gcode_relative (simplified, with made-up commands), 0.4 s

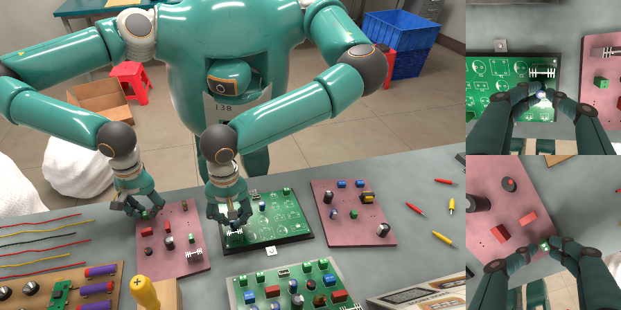R 355 -286 36, -1 -2 -100, -35 -94 2, 17, tips 0 -17 145, 12 17 146, -12 17 147. L 433 -83 48, 0 4 -100, -5 -100 -4, 4, tips 0 11 145, 12 -11 146, -12 -11 146. Base. Camera 808 -127 594, -73 11 -67, 19 98 -4

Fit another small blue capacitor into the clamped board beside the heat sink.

T1 G91 G1 X0.6 Y-0.1 Z-1.2 A0.0 B0.0 C0.0 S16.9
T2 G91 G1 X0.1 Y0.1 Z-0.6 A0.0 B0.0 C0.0 S0.0
T2 M100 (thumb) 0.0 -3.6 -1.8
T2 M100 (index) 0.0 4.7 -1.5
T2 M100 (middle) 0.0 4.4 -1.7
